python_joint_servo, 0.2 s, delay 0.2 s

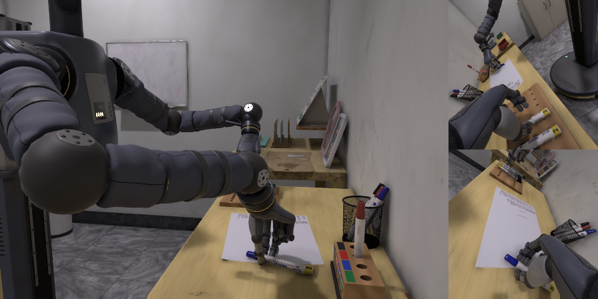R joints 59 50 -78 103 75 -46 -13, 505 -135 15, 1 0 -100, 48 88 0, 14, tips 15 30 125, 24 60 126, 6 58 126, -10 40 66, -21 39 60. L joints 30 58 -27 95 99 -90 -75, 449 320 73, 0 0 -100, 11 99 0, 28, tips 15 -26 124, 24 -69 125, 6 -69 125, -10 -40 66, -22 -39 60. Torso joints 625. Base. Camera 473 -866 354, -7 98 -16, 100 7 0
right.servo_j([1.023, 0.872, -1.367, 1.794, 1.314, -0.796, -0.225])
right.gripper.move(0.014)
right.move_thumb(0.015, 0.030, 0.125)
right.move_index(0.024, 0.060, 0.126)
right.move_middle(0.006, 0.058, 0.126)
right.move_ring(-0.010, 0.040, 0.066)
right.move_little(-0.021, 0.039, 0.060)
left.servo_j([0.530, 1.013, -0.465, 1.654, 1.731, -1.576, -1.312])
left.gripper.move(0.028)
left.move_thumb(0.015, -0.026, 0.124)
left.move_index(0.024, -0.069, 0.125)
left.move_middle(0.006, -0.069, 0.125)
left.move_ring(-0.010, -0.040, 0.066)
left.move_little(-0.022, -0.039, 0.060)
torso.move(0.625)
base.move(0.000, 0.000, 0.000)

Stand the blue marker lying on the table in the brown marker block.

right.gripper.move(0.000)
right.move_thumb(0.016, 0.043, 0.122)
right.move_index(0.023, 0.052, 0.124)
right.move_middle(0.006, 0.052, 0.123)
right.move_ring(-0.010, 0.040, 0.064)
right.move_little(-0.021, 0.039, 0.058)
left.move_thumb(0.015, -0.025, 0.124)
left.move_middle(0.007, -0.069, 0.125)
left.move_ring(-0.010, -0.041, 0.065)
left.move_little(-0.021, -0.039, 0.060)
